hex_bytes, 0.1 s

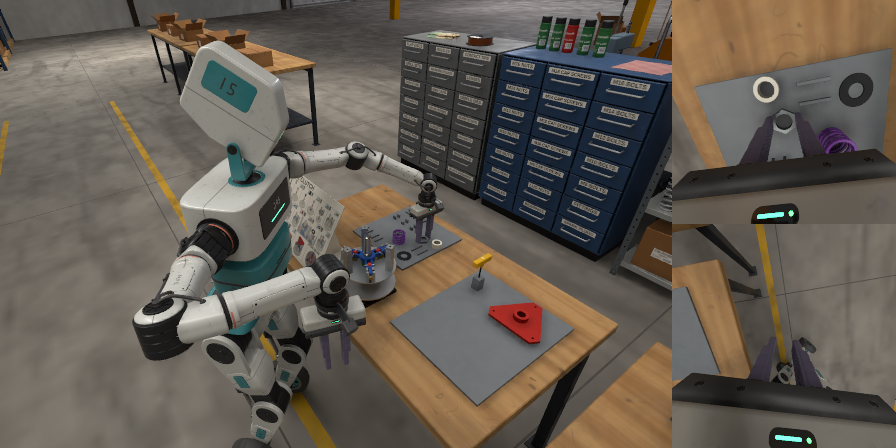R -35 761 577, 0 100 0, -96 0 -27, 30. L 318 985 1336, -1 100 0, -85 -1 -52, 40. Base. Camera 1789, -3 56 83, 100 5 0

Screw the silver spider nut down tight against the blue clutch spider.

800800800800800800C4180882078E8008007D5C68800800800
